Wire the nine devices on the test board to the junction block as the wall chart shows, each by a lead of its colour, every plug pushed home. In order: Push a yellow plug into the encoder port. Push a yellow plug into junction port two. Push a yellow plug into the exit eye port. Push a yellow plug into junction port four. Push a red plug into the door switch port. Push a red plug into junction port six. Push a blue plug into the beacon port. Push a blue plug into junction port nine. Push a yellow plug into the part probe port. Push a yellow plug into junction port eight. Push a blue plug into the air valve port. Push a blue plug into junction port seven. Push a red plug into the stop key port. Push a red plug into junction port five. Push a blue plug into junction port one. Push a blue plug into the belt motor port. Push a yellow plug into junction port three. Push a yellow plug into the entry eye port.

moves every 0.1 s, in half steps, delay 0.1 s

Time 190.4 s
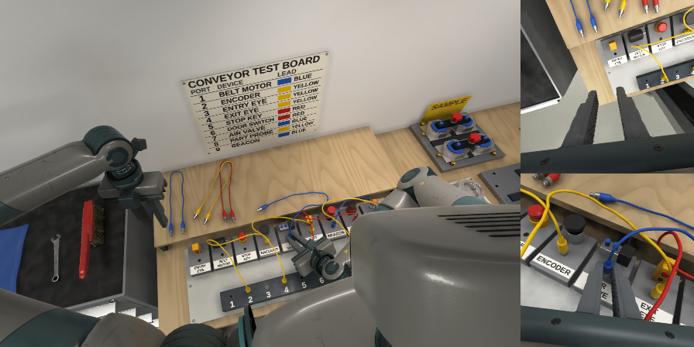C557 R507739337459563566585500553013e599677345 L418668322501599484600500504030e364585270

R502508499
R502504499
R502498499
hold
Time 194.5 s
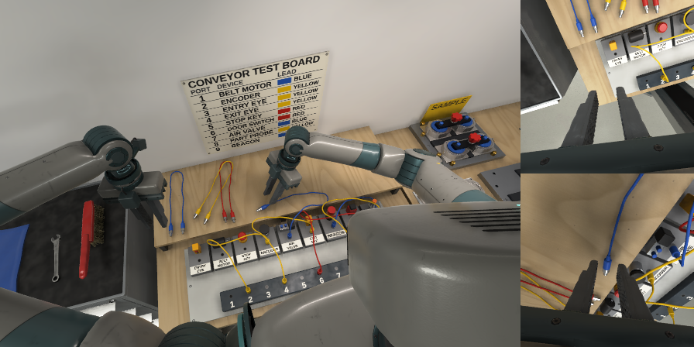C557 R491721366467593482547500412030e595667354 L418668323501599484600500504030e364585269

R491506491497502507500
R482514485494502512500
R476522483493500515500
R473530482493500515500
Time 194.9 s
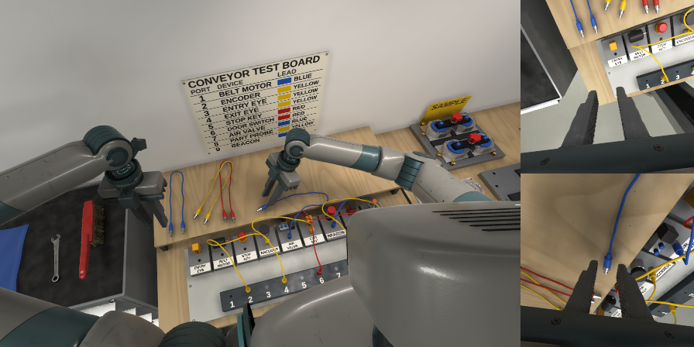C557 R488722365463591480546499411030e595669353 L418668323501599484600500504030e364585269

R477538484495500513500
R484542487495502511500
R493532493
R498522497
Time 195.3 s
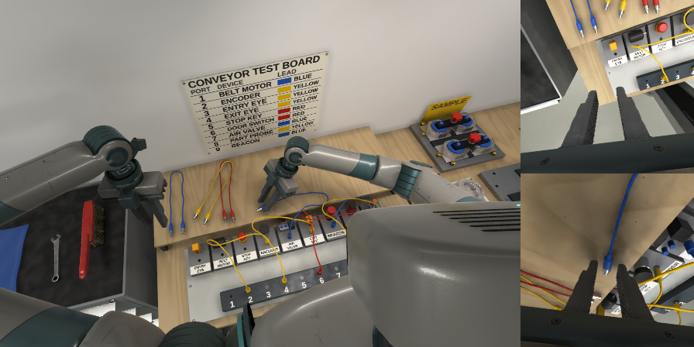C557 R484729362456587477546499411030e594674349 L418668323501599484600500504030e364585269

hold
hold
hold
R503498498500500500470
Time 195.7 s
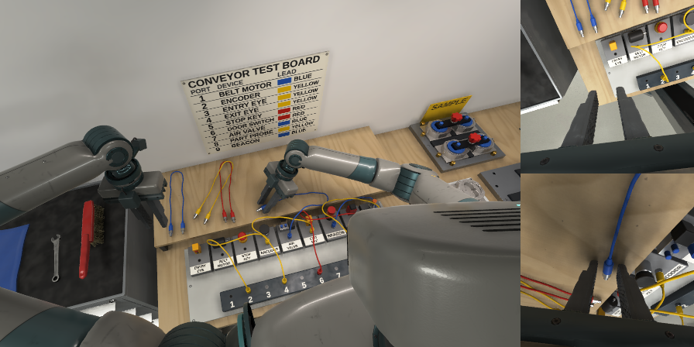C557 R484731362456587477546500411030e594675348 L418668323501599484600500504030e364585269

hold
hold
hold
hold
hold
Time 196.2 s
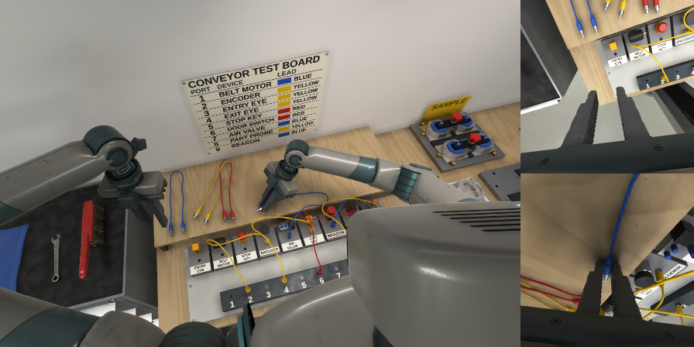C557 R484731362456587477546500411013e594675348 L418668323501599484600500504030e364585269

R503482498504490495500
R506464498508480490500
R509444499513468484500
R514434500515460480500
R520426501518454477500e454424556
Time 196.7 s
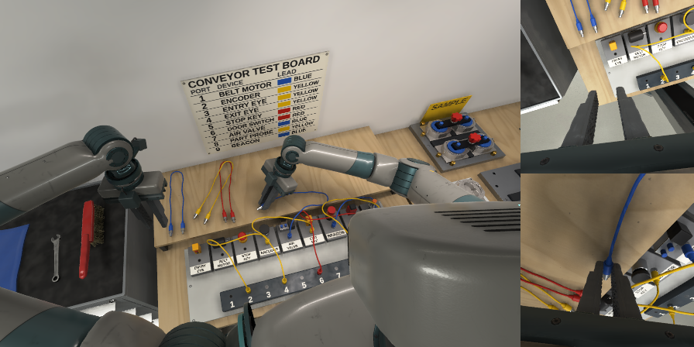C557 R485727362462590476554501416013e591671351 L418668323501599484600500504030e364585269

R527424501522452475500
R532428500526450474500
R536436499527448476500
R540446499531448478500
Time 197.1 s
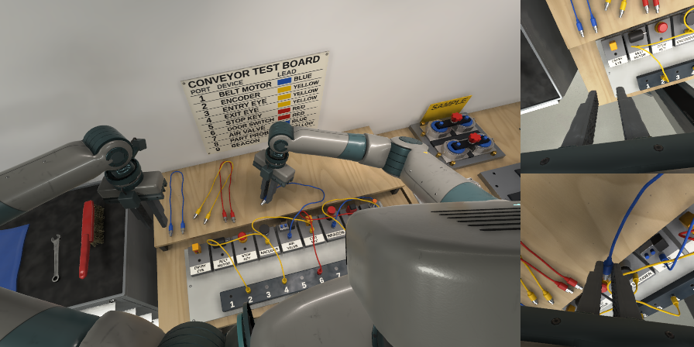C557 R489713363484597482578501438013e583655362 L418668323501599484600500504030e364585269

R541456496532450480500
R540466494535450483500
R540478494536452485500
R541488493538452488500
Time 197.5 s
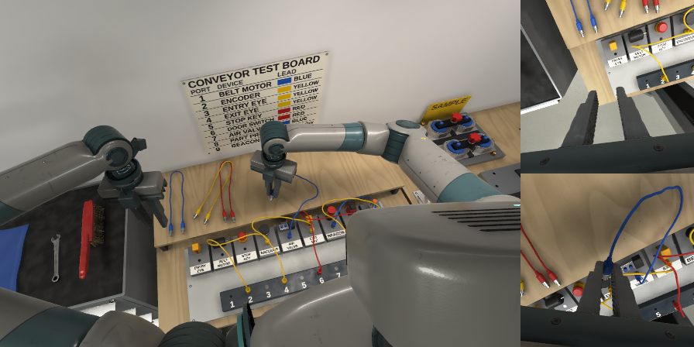C557 R496706362499600500594501465013e581647366 L418668323501599484600500504030e364585269

R542498490539454490500
R542504487541454493500e517480507
R541510486543456495500
R541514481545458498500
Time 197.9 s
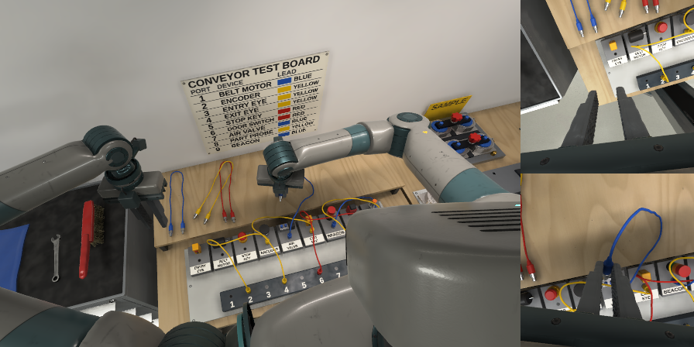C557 R502706361501597524600501493013e584644367 L418668323501599484600500504030e364585269

R540516477544460501500
R538516471548462506500
R538516466549464507500
R537514459551466511500e520532486
